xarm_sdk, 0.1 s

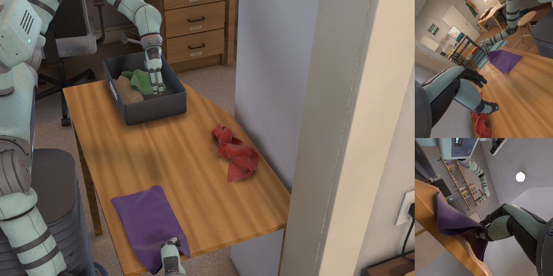R 439 -304 845, 27 79 -54, -8 58 81, 0, tips 13 32 105, 19 42 106, 1 41 106. L 459 158 1023, 1 -9 -100, -11 99 -9, 49, tips 12 -9 105, 18 -70 105, 4 -70 105. Base. Camera 353 -1146 1877, 16 76 -63, 98 -20 0
right.set_servo_cartesian([438.6, -304.3, 845.3, 123.9, 12.5, 169.7])
right.set_gripper_position(0)
right.move_thumb(12.8, 31.6, 105.5)
right.move_index(18.8, 42.1, 105.5)
right.move_middle(1.4, 41.3, 106.4)
left.set_servo_cartesian([459.2, 157.6, 1023.2, -174.7, -0.1, -173.9])
left.set_gripper_position(517)
left.move_thumb(12.2, -8.8, 104.6)
left.move_index(17.9, -70.4, 105.4)
left.move_middle(3.5, -70.5, 105.5)
base.move(0.0, 0.0, 0.0)

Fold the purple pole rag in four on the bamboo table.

right.set_servo_cartesian([438.6, -298.4, 857.7, 125.7, 13.5, 170.1])
right.move_thumb(15.0, 56.8, 94.7)
right.move_index(15.6, 27.1, 97.8)
right.move_middle(4.2, 32.4, 101.6)
left.set_servo_cartesian([459.2, 157.7, 1023.2, -174.8, -0.2, -173.9])
left.set_gripper_position(521)
left.move_thumb(12.2, -9.3, 104.6)
left.move_index(17.8, -70.2, 105.4)
left.move_middle(3.6, -70.3, 105.5)
base.move(0.0, -0.2, 0.0)
